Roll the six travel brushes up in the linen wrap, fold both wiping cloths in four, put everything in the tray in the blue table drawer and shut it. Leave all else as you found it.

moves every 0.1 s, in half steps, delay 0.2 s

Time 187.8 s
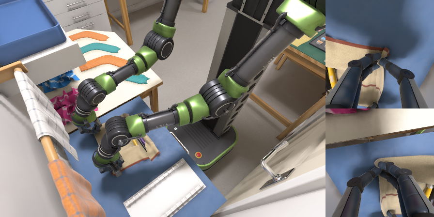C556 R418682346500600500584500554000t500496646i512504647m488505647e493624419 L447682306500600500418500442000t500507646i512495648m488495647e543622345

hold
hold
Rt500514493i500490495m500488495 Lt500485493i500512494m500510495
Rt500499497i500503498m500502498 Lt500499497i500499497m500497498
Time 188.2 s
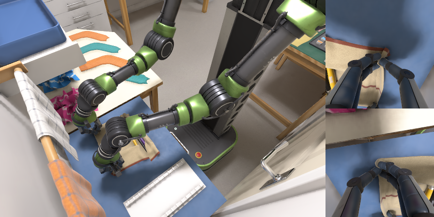C556 R418683346500600500584500554000t500496646i512504647m488505647e493624418 L447683306500600500419500442000t500507646i512495647m488495647e543622345

Rt500485500i500517500m500516500 Lt500514500i500484499m500484500
Rt500479500m500516499 Lt500520500i500481499m500480500
Rt500478501i500520501m500520500 Lt500520501i500478501m500480501
Rt500488500m500515500 L502500501t500514500i500482500m500484500
Ri500510500m500508501 Li500487500m500488500
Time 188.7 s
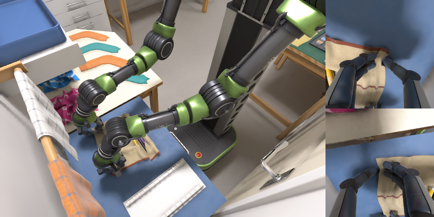C556 R418683346500600500584500554026t500477645i512520646m488520646e493624418 L447683306500600500419500442028t500524645i512478646m488479646e543622345

Ri500507500m500502501 Lt500501500
Ri500503500m500499500 Lt500498500
Ri500499500 Li500499500m500498500
Ri500497500 Lt500498500i500501501m500500501
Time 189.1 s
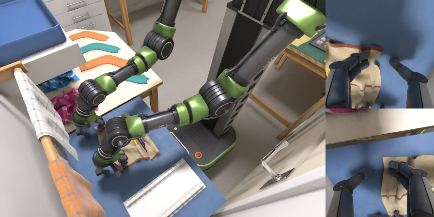C556 R418683346500600500584500554039t500472645i512529646m488527647e493624419 L446683306500600500419500442045t500530645i512467646m488469646e543622345

Li500502501m500502501
Ri500498500 Li500503501m500503501
Li500504501m500503501
Li500505500m500504500
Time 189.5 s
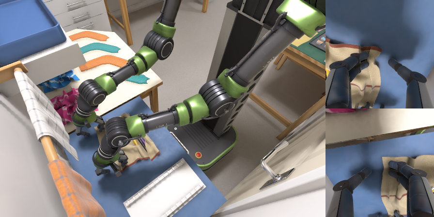C556 R418683346500600500584500554038t500472645i512527646m488527646e493624418 L447683306500600500419500442043t500528645i512468646m488469647e543622345

R502492501 L502496501i500505500
R502484501 L503488500i500504500m500503500
R502472501 L502474501i500503500m500503500
R504462501 L502462501i500501500m500501500
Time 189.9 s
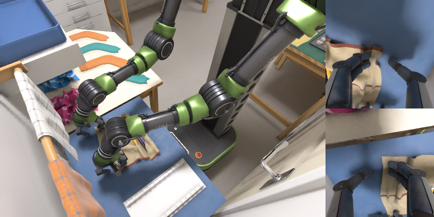C556 R418682346500600500584500554037t500472645i512527646m488527646e493624419 L447682306500600500418500442038t500527645i512473647m488473647e543622345

R513456506 L513456506
R524456515 L525456513
R537464524501498498500 L541464522i500499500
R548474529 L550474526
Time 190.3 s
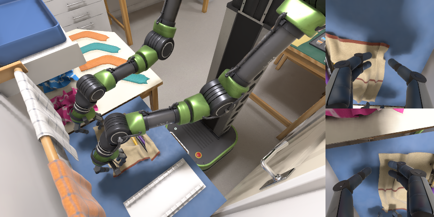C556 R420675347500600499584501554037t500472645i512527646m488527646e494625420 L448676307500600500419500442037t500527645i512474647m488474647e545623346

R553484533500498500500 L556484528
R554490534502498501500 L556488528
R553492535 L557492531
R554492534501496498500 L557494531
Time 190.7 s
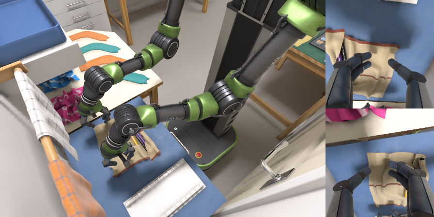C556 R427672352500600500584501555037t500472645i512527646m488527646e499628424 L456672311499600500419500442037t500527645i512473647m488474647e551626348

R554492534 L557494531
R554492534 L557492531
R553494535500498500500 L557492531
R553494533 L556492528
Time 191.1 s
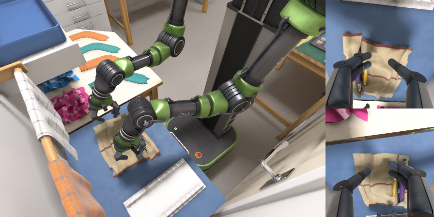C556 R438670359500600500583500556037t500472645i512527646m488527646e508632433 L468671317500600500419500442037t500527645i512473647m488474647e563631353

R550494530500496500500 L552494527
R543494526 L545496522
R532496520 L533496519
R523496516 L525496513
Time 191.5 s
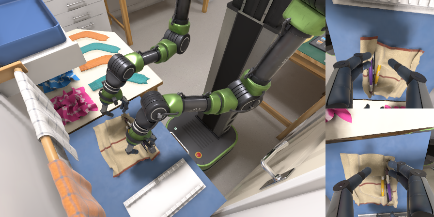C556 R446669364500600500582501558037t500472645i512527646m488527646e513633439 L476670321499600500419500442037t500527645i512473647m488474647e571633355

R513498509 L514496508
hold
hold
hold
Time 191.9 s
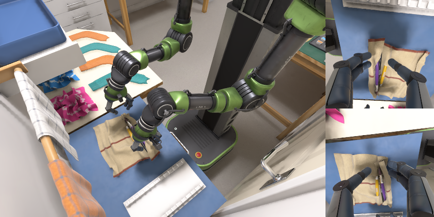C556 R449669366500600500582500558037t500472645i512527646m488527646e516634442 L480669323500600500419500442037t500527645i512473647m488474647e575633357

R503500502t500505500i500495500m500496500 L503500500t500496500i500505500m500505500
R502500504 L505502496
R503504507m500496500 L507504490t500496500i500505500m500505500
R504506508 L510506485t500496500i500505500m500505500
R505508511t500507498i500495499m500494499 L513508482t500499500i500501500m500501500
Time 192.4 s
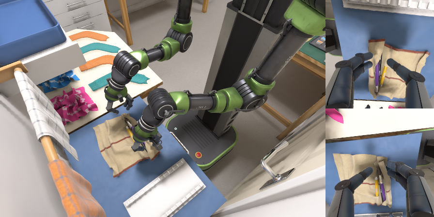C556 R450669367500600500582500558029t500477645i512522646m488523646e517634443 L481670323500600500419500442029t500524645i512478647m488478647e576633357

R504508512t500502500i500499500m500499500 L515510479t500494498i500505498m500505498
R504510512t500506498i500495499m500496499 L516510477t500498499i500502499m500502499
R504512512t500497501i500502501m500501501 L516512477t500493498i500506498m500506498
R503516510 L515516479t500490497i500509498m500509498
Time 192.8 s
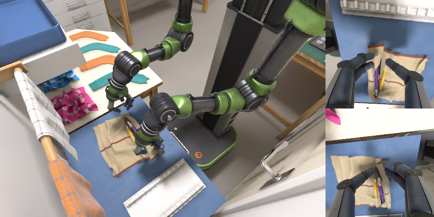C556 R450671368500600500582500558023t500480645i512520646m488520646e518634444 L482671319500600500419500442022t500520644i512481646m488482646e577634357

R503518510 L512522484t500488496i500510497m500510497
R503520507i500501500m500501500 L508526489t500503501i500498501m500498501
R502520504 L505528493t500509504i500493503m500492503
R502522501 L504528498i500492503
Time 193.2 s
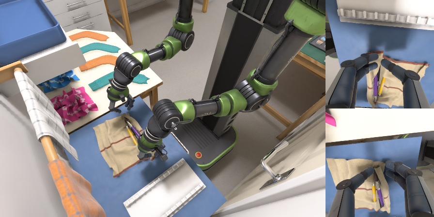C556 R450674370500600500582500558026t500478645i512521647m488521647e519634446 L485675316500600500418500442003t500510641i512490644m488490644e578634357

R502522501 L503530500
R502520501 L503526500
R502518501 L503522500
R502514501 L502516501
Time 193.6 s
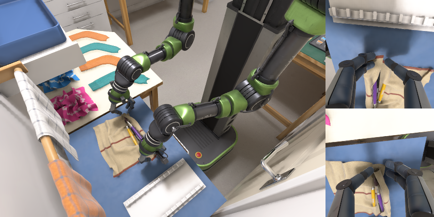C556 R450678370500600500582500558026t500478645i512521647m488521647e520634446 L485681315500600500419500442021t500520646i512482647m488482647e579634357

R502508501 L502512501
hold
hold
R500500500
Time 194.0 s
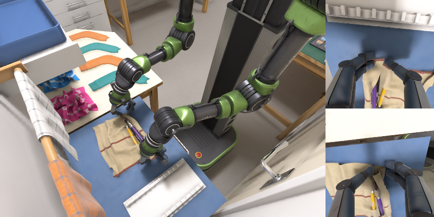C556 R450680370500600500582500558026t500478645i512521647m488521647e520634447 L485683315500600500418500442021t500520646i512482647m488482646e580634357

R500500500
hold
Rt500504500i500496500m500496500 Lt500495500i500504500m500503500
R505498496i500495500m500495500 Li500505500m500504500
R509498491t500505500i500495500m500495500 Lt500495500i500505500
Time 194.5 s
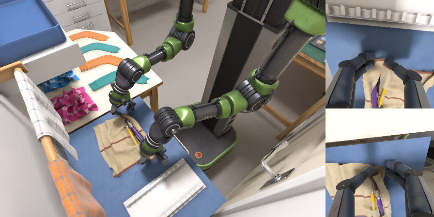C556 R450681370500600500582500558026t500478645i512521647m488521647e520634447 L485683315500600500418500442021t500520646i512482647m488482646e580634357

R509498491t500505500i500495500m500495500 Lt500495500i500505500m500504501
Rt500504500i500495500m500495500 Lt500495500i500505500m500503501
Rt500505500i500495500m500495500 Lt500495500i500505500m500503501
Rt500505500i500495500m500495500 Lt500495500i500505500m500504501
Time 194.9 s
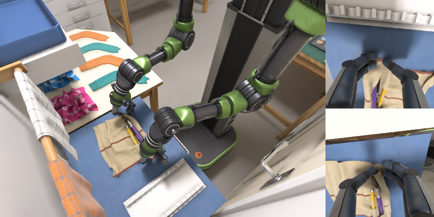C556 R451680369500600500582500558015t500484645i512515647m488515647e519634446 L485683315500600500418500442009t500513646i512488647m488487646e580634357

Rt500505500i500495500m500495500 Lt500495500i500505500m500504501
Rt500505500i500495500m500495500 Lt500494500i500505500m500504501
Rt500505500i500495500m500495500 Lt500494500i500506500m500504501
Rt500505500i500495500m500495500 Lt500495500i500506500m500504501
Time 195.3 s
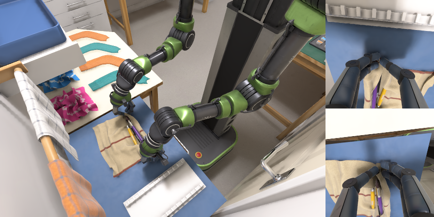C556 R451680369500600500582500558003t500489645i512509647m488510647e519634446 L485683315500600500418500442000t500507646i512493647m488492646e580634357

Rt500505500i500494500m500494500 Lm500505500
Rt500505500i500494500m500494500 Lt500496499m500503500
Rt500502499i500498499m500497499 Lt500492496i500507497m500505498
Rt500510496i500493497m500491496 Lt500486493i500511495m500510496
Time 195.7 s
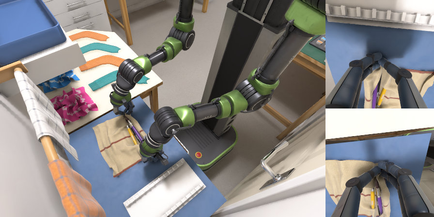C556 R451680369500600500582500558000t500493646i512504647m488506648e519634446 L485683315500600500418500442000t500505647i512496648m488495647e580634357

Rt500516492i500488494m500486493 Lt500480489i500516492m500514493
Rt500519490i500486493m500483492 Lt500482490i500515492
hold
hold
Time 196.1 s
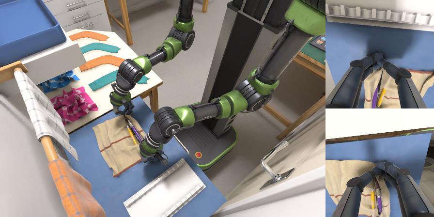C556 R451680369500600500582500558000t500495646i512501646m488506648e519634446 L485683315500600500418500442000t500502646i512498647m488496646e580634357

Rm500484492
hold
R502498501 L503500502
R502494501 L503496502
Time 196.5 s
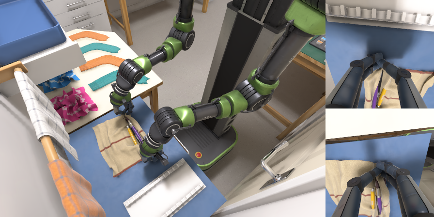C556 R451680369500600500582500558000t500496645i512501646m488505648e519634446 L485683315500600500418500442000t500502645i512498647m488496646e580634357

R503490502 L505490503
R504484505 L507482505
R504482505 L508476506
R504480505 L508472506
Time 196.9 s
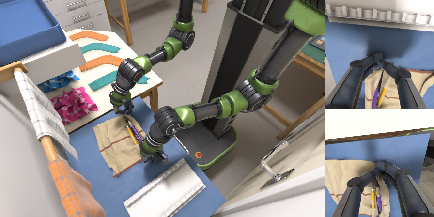C556 R452680369500600500582500558000t500496645i512501646m488505648e520634446 L486682315500600500419500442000t500502645i512498647m488497646e580634357

R505480506 L510472507
R506480509 L510474507
R507482510 L513476509
R510484510 L516480512t500504500i500498499m500499500
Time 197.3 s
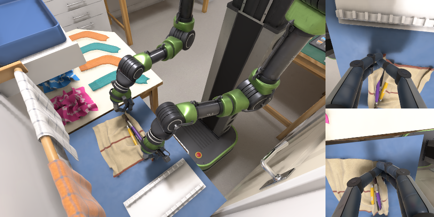C556 R452676370500600500582500558000t500496645i512501646m488505648e520634447 L487677316500600500418500442000t500502645i512498647m488497646e581634358

R512488511 L521484512
R516492512 L524490515
R516496512 L526496516t500496498i500503498m500503499
R518500513 L524500517t500497499i500502499m500502499
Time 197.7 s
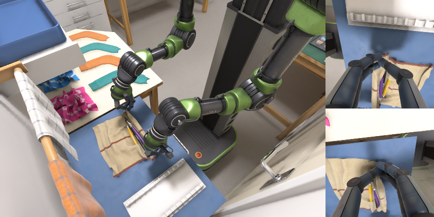C556 R454674372500600500582500558000t500496645i512501646m488505648e521634448 L490674318500600500418500442000t500505645i512496647m488496646e583634359

R517502514 L523500516
R518500513 L524502517m500502500
R516502512 L524502517
R516504512 L524504517
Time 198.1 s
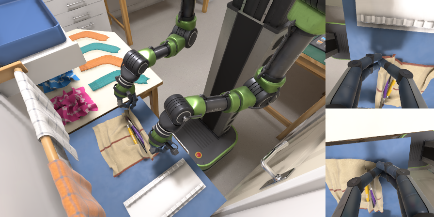C556 R457674374500600500582500558000t500496645i512501646m488505648e524634452 L495674321500600500419500442000t500504645i512497646m488496646e589634361

R515508513 L523506516t500499500i500501500m500501500
R516508512 L521510515
R516512512 L521514515
R515516510 L520516514t500499500i500501500
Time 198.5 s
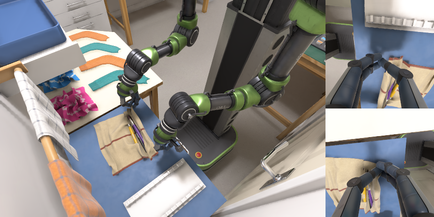C556 R460675376500600500582500558000t500496645i512501646m488505648e526634454 L499675324500600500419500442000t500505645i512496647m488496647e593634363

R515518510 L521518512
R513518509 L518518513t500500499
R511516508 L516516512t500500499i500500499m500500499
R510514507 L513514509
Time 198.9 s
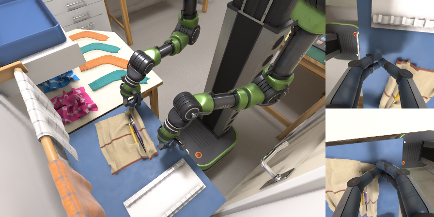C556 R462678378500600500582500558000t500496645i512501646m488505648e527634456 L501678326500600500418500442000t500505646i512496647m488496647e597634364

R508510506 L510510507t500498499i500501499m500501499
L507506505t500497499i500502499m500502499
R503502502
hold
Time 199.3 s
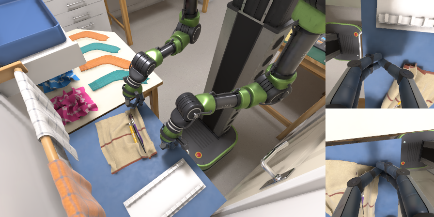C556 R463680379500600500582500558000t500496645i512501646m488505648e528634458 L503681328500600500419500442000t500505645i512496646m488496646e599633364

hold
hold
hold
hold
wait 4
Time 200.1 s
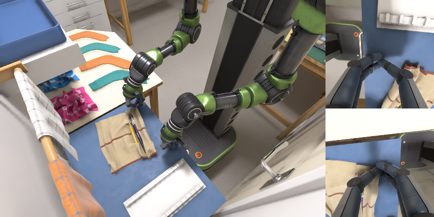C556 R463680379500600500582500558000t500496645i512501646m488505648e529634458 L504681328500600500419500442000t500504645i512496646m488496646e600633365

hold
hold
hold
hold
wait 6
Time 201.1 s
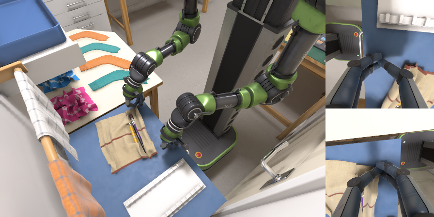C556 R463680379500600500582500558000t500496645i512501646m488505648e529634458 L504681328500600500419500442000t500504645i512496646m488496646e600633365

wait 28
Lt500499499
hold
Lt500498499
hold
L502496501t500501500i500499500m500499500
L500494500t500511501i500489501m500490501
L496488499t500518501i500481501m500481501
L492482497t500521501i500479501m500479501
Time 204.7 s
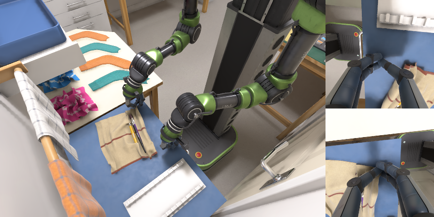C556 R463680379500600500582500558000t500496645i512501646m488505648e529634458 L504681328500600500419500442000t500505645i512496646m488496646e600633365

L488474496i500485500m500485500
L485470494
L480470493
L477474491
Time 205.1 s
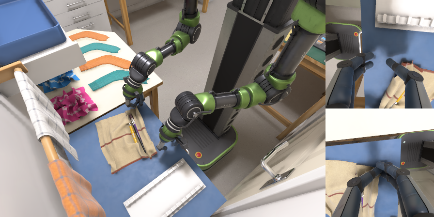C556 R463680379500600500582500558000t500496645i512501646m488505648e529634458 L502677327500600500419500442034t500526646i512475647m488475647e597634364

L472480487
L470488486
L469492485
L470494484
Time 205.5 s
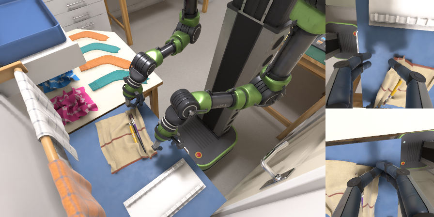C556 R463680379500600500582500558000t500496645i512501646m488505648e529634458 L498673325500600500418500442037t500528646i512473647m488474647e593634362

L468494482
L467498484
L469504485
L472512487
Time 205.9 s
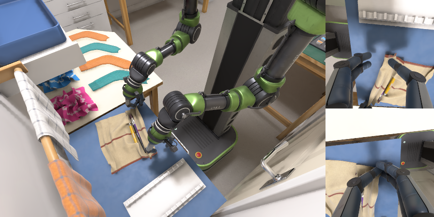C556 R463680379500600500582500558000t500496645i512501646m488505648e529634459 L492672322500600500418500442037t500528646i512473647m488474647e586634360

L481520492
L491528496
L498530499
L502530501
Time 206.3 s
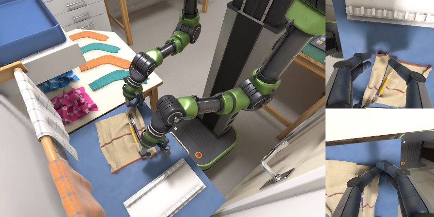C556 R463680379500600500582500558000t500496645i512501646m488505648e529634459 L487674320500600500419500442037t500528646i512473647m488474647e581634358

L502524501
L502518501
hold
hold
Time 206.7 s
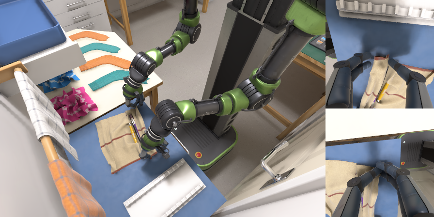C556 R463680379500600500582500558000t500496645i512501646m488505648e529634459 L486680319500600500419500442037t500528646i512473647m488474647e582634358

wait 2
Lt500494500i500505500m500505500
hold
Lt500494500i500505500m500505500
Lt500494500i500506500m500505500
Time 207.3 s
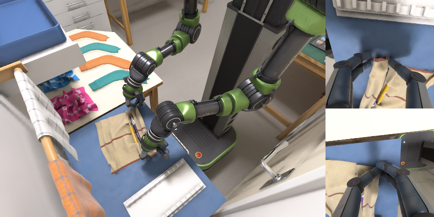C556 R463680379500600500582500558000t500496645i512501646m488505648e529634459 L486681319500600500419500442036t500527646i512474647m488474647e582634358

Lt500494500i500505500m500505500
Lt500494500i500506500m500505500
Lt500494500i500506500m500505500
Lt500494500i500506500m500505500
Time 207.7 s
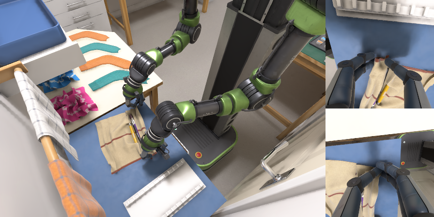C556 R463680379500600500582500558000t500496645i512501646m488505648e529634459 L486681319500600500419500442020t500518646i512482647m488481647e582634359

Lt500494500i500506500m500505500
Lt500494500i500506500m500505500
Lt500494500i500506500m500505500
Lt500494500i500506500m500506500
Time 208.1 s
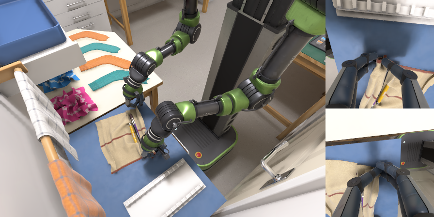C556 R463680379500600500582500558000t500496645i512501646m488505648e529634459 L486681319500600500419500442008t500512646i512487647m488486647e582634358

Lt500494500i500506500m500506500
Lt500495500i500506500m500506500
Li500506499m500507499
Lm500508499
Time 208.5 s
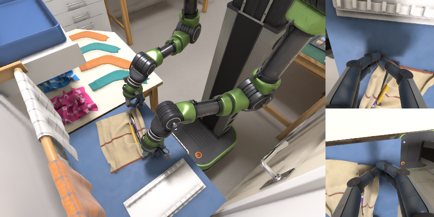C556 R463680379500600500582500558000t500496645i512501646m488505648e529634459 L486681319500600500418500442000t500505646i512494647m488491647e582634358

Lt500492497i500505498m500507497
Lt500486493i500509496m500511495
Lt500481489i500514493m500516492
Lt500480489i500514493m500517492
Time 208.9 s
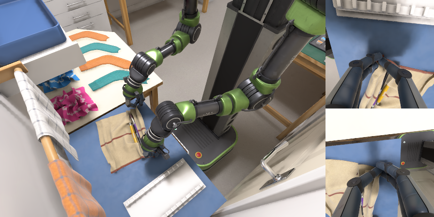C556 R463680379500600500582500558000t500496645i512501646m488505648e529634459 L486681319500600500418500442000t500506648i512497647m488492649e582634358

L502500501
hold
hold
hold
